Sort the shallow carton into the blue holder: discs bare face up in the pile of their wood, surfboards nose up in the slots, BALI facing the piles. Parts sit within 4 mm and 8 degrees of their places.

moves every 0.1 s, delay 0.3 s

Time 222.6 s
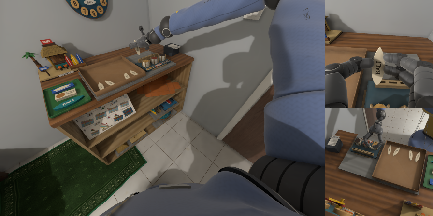C548 R449573477440540569575498566019t500478659i515518660m485521660e591495369

R499501499
hold
hold
R497501497501500501500
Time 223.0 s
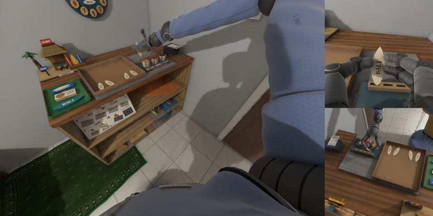C548 R449577480439540569574498567019t500478659i515519660m485521660e590498370

R496503496501500502500
R496505498
R497504500
R497504500
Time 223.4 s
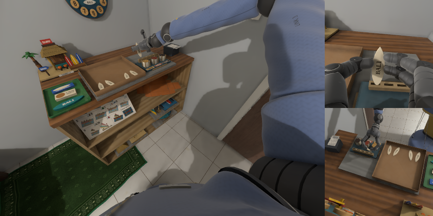C548 R448578479439539569575498567019t500478659i515519660m485521660e590499371

R498504500
R498503500
R499502500
R499501499
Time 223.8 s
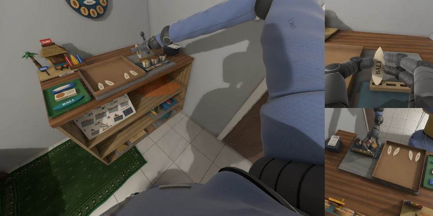C548 R448581480439538569575499567019t500478659i515519660m485521660e589501372

hold
hold
R498499500
hold
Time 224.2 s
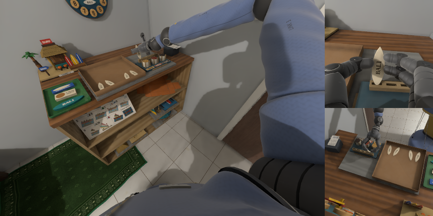C548 R447582480439538569575499567019t500478659i515519660m485522660e589502372

R498499500
R498498500
R499499499502500502500
R501499497505500504500
R504499494509500507500
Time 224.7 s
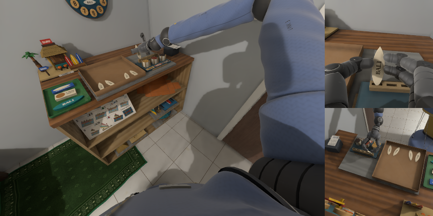C548 R447582480439538569575499567019t500478659i515519661m485522660e588502372

R507499491512500510500
R508501491513500512500
R507502491513499512500e510534506
R506503493511499510500e505530506
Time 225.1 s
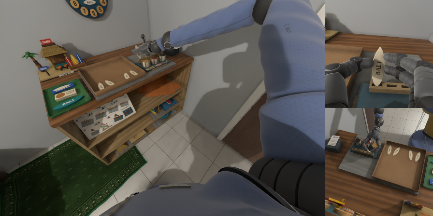C548 R448581479437528572575498566019t500478659i515519661m485522660e593509373

R504504494509500507500e502528506
R503504495506500505500e500523505
R502505496
R501505497
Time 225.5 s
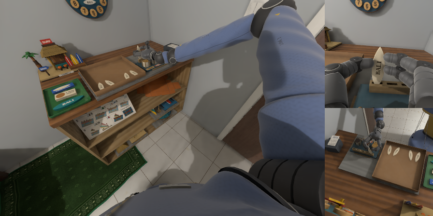C548 R451582476434506575575498566019t500478659i515519661m485522660e596520375

R500506497
R500505498
R500503499
hold
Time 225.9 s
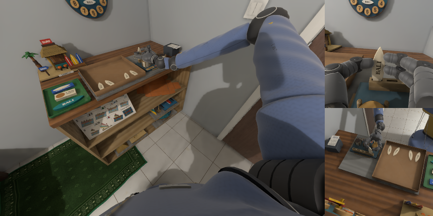C548 R451585475434501575575498566019t500478659i515519660m485522660e597523376

hold
hold
Rt500507496i500495498m500494497
Rt500500499i500499500m500499500
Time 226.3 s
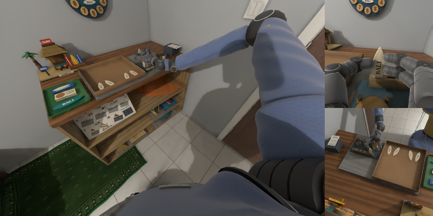C548 R452586475434501575575498566019t500478659i515518660m485521660e596524376

Rt500498500i500502500m500502500
Rt500497500i500503500m500503500
Rt500496500i500505500m500505500
Ri500505500m500502500
Ri500503500
Rm500499500
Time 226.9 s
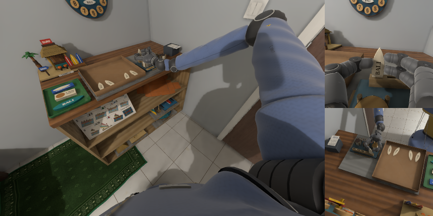C548 R452586475434501575575498566024t500475659i515521660m485524660e596524376

hold
Rt500501500
Rt500501500
hold
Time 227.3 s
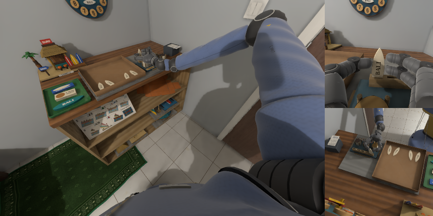C548 R452586475434501575575498566028t500474659i515524661m485525660e596524376

hold
hold
hold
R499498498
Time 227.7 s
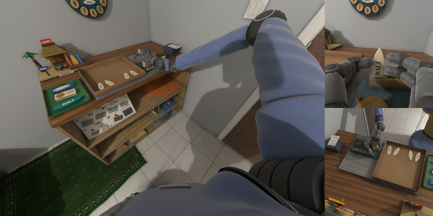C548 R452586475434501575575498566027t500474659i515524661m485524660e596524376

hold
hold
hold
R503496495t500498500i500502500m500502500
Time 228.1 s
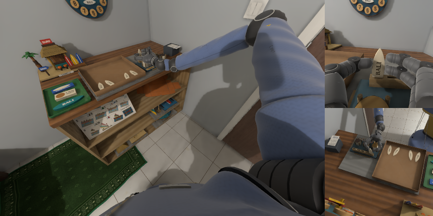C548 R452586475434501575575498566027t500474659i515524661m485524660e596524376

R507493490499500499500
R510485487493500494500
R508479485487500488500
R498480479483499483500e501441482
R488489473482499481500e483440486
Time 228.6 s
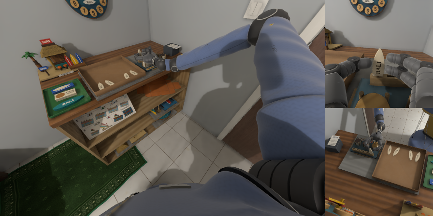C548 R454585472434504575575499566030t500473659i515525661m485526660e601519373

R477496468482499480500e466443490
R470503465482499479500e456456496
R467506463483499478500e451472502
R466506462483498479500
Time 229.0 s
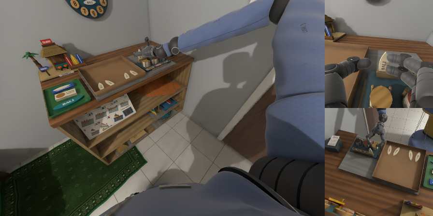C548 R452580463437535569573497568031t500473659i515526661m485526660e596495367

R464506461482497479500
R465506462482497479500
R464508461482497479500
R465509461482497480500
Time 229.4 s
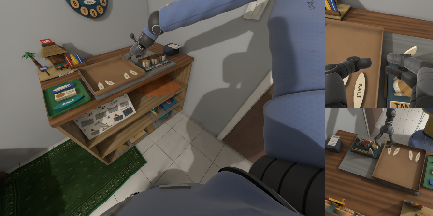C548 R439583447451568555569493572031t500473659i515526661m485526660e574482367

R464510461481496481500
R464510462482496481500
R465511461482496482500e413501487
R466511461483496483500e417511488
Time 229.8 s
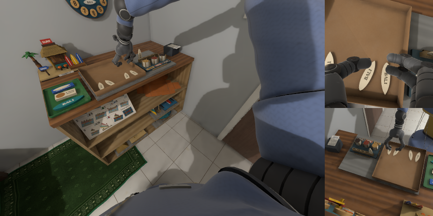C548 R426588431472590532564493577031t500473659i515526661m485526660e544475365

R469512463486496487500e434522495
R473514467490497491500e450523497
R481511477495499495500
R487507484
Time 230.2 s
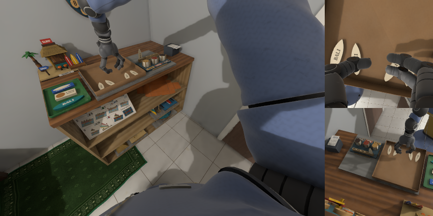C548 R413592415494600507558498581031t500473659i515526661m485526660e513478361

R494503490
R498501496
hold
hold
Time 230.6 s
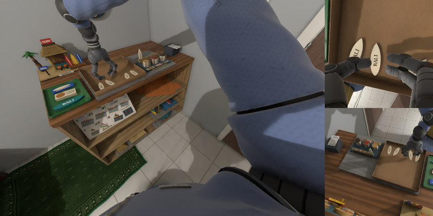C548 R406597406500600500557500582031t500473659i515526661m485526660e505481359

hold
hold
R500503499
R500508498
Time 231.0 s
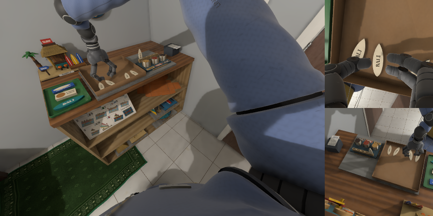C548 R406597405500600500557500582031t500473659i515526661m485526660e504481359

R499513498
R499515498
R500514498
R500510498
R500504498
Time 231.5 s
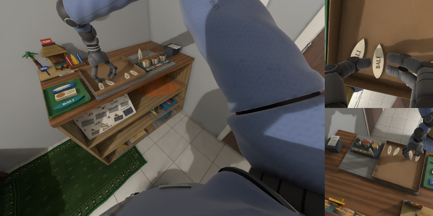C548 R406602405500600500557500582031t500473659i515526661m485526660e504484361

hold
R499499499
hold
hold
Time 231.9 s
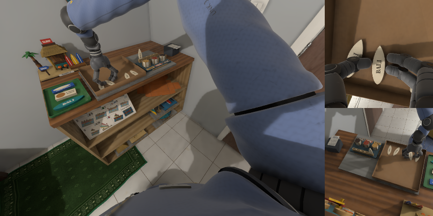C548 R406606405500600500557500582031t500473659i515526661m485526660e504485362

hold
Rt500506500i500494500m500491500
Rm500489500
Rt500505500i500494500m500494500
Rt500499499i500494499m500499499
Rt500501498i500498499m500497498
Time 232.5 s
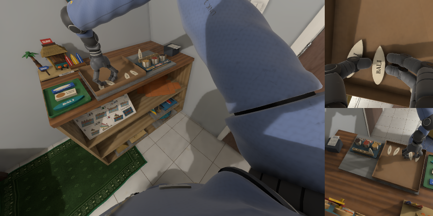C548 R406606405500600500557500582024t500475659i515523661m485522661e504486362

Rt500506496i500495497m500493496
Rt500512494i500493495m500489495
Rt500513493i500492495m500488494
Rt500514493i500490495m500487495
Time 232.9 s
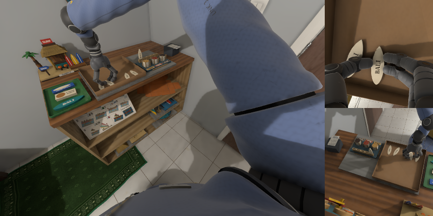C548 R406606405500600500557500582020t500476658i515518660m485520660e504486362

Rt500515493m500486495
hold
hold
hold
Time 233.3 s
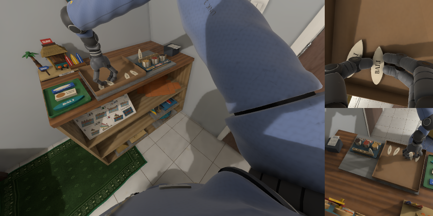C548 R406605405500600500557500582020t500476659i515517659m485520660e504486362

Rt500513492i500491495m500487494
Rt500513493m500488495
R500495499t500512493
R500487499i500492496
R502474502501500501500
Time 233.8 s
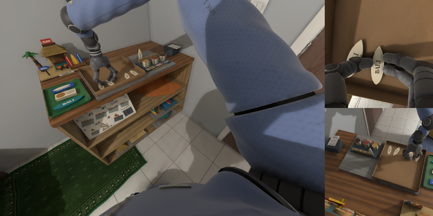C548 R406605405500600500557500582019t500476659i515517660m485520661e504486362

R505461507502502502500
R512461517506504506500m500489495
R521469530510506510500t500512494
R528478539512508512500
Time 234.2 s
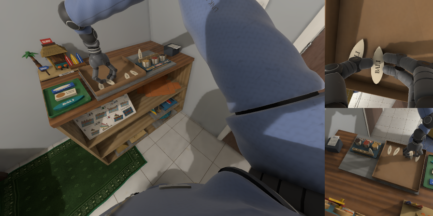C548 R407598406499600501557500582019t500476659i515517660m485519661e507480360

R531484542512509514500
R532486541512509515500
R533487541513509516500
R533487540513509516500
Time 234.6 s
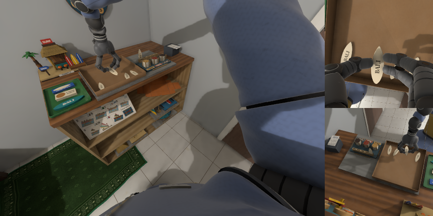C548 R416586420486598516565497576019t500476659i515517660m485519661e531476364

R534488540512509517500
R534489540512508518500
R535491539511507518500e564525505
R536491539511507518500
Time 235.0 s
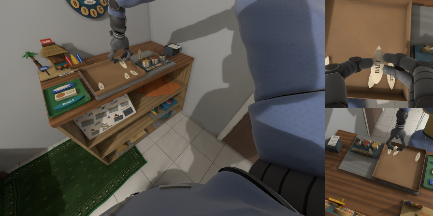C548 R430580439468587537576500565019t500476659i515517660m485519661e560480368

R537492539511507519500
R537494539511506520500
R537495539511505520500
R535497539510505519500e547544499
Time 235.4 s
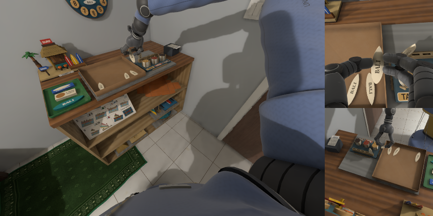C548 R444576456452570554581511558019t500476659i515517660m485519661e586491369

R530498540508504516500
R518502539506502511500
R506506537
R498510529502500502500
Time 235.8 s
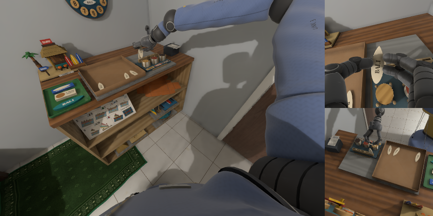C548 R459574474441546566581526553019t500476659i515517660m485519661e605508368

R494511516
R496509506
R498503501
hold
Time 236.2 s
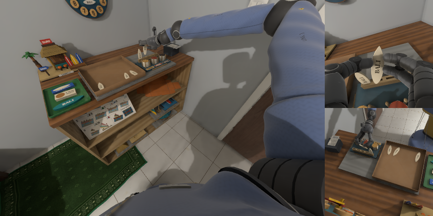C548 R462577489439540569579530553019t500476659i515517660m485519661e604515371

R498498499
hold
hold
R498502499499500499500
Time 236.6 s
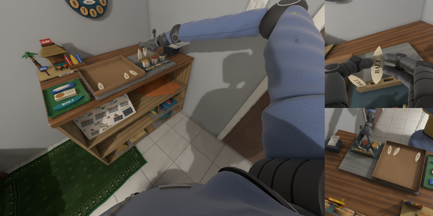C548 R462579490439539569579530553019t500476659i515517660m485519661e603516371

R496505500498500499500
R496506501499500499500
R497505501
R498504500
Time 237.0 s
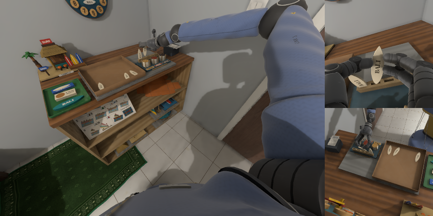C548 R461580490439540568579530553019t500476659i515517660m485519661e601516372

R499503500
hold
hold
R499499499
